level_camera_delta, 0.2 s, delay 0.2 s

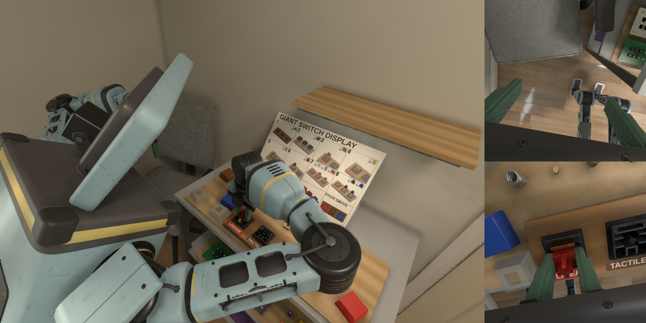R 32 593 492, 0 100 0, 74 0 -67, 27. L -362 536 772, 0 100 0, 74 0 -67, 110. Base. Camera 658, 3 60 80, 100 -5 0

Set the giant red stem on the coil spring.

R500500500501500499515 B500500500
